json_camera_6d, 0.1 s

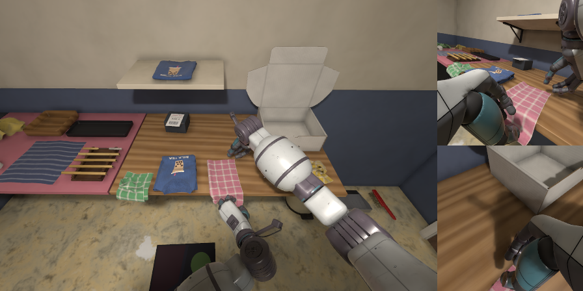R 73 38 950, -53 54 66, 76 -4 65, 22, tips 21 37 153, 30 79 154, 6 79 155. L 71 233 764, 22 4 97, 82 53 -21, 22, tips 21 -37 153, 30 -79 154, 6 -79 154. Base. Head 0 43. Camera 1503, 0 -73 -68
{"right": {"position": [0.073, 0.038, 0.950], "rotation": [-0.373, -0.843, 0.387, 0.760, -0.039, 0.649], "gripper": 0.022, "thumb": [0.021, 0.037, 0.153], "index": [0.030, 0.079, 0.154], "middle": [0.006, 0.079, 0.155]}, "left": {"position": [0.071, 0.233, 0.764], "rotation": [0.528, -0.845, -0.082, 0.820, 0.533, -0.209], "gripper": 0.022, "thumb": [0.021, -0.037, 0.153], "index": [0.030, -0.079, 0.154], "middle": [0.006, -0.079, 0.154]}, "base": [0.000, 0.000, 0.000], "head": [-0.001, 0.752]}

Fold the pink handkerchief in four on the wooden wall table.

{"right": {"position": [0.081, 0.022, 0.943], "rotation": [-0.374, -0.843, 0.387, 0.761, -0.041, 0.647], "gripper": 0.023, "thumb": [0.021, 0.037, 0.153], "index": [0.030, 0.080, 0.154], "middle": [0.006, 0.080, 0.155]}, "left": {"position": [0.074, 0.233, 0.749], "rotation": [0.528, -0.845, -0.082, 0.820, 0.533, -0.209], "gripper": 0.022, "thumb": [0.021, -0.036, 0.153], "index": [0.030, -0.080, 0.155], "middle": [0.006, -0.079, 0.154]}, "base": [0.000, 0.000, 0.000], "head": [-0.003, 0.752]}
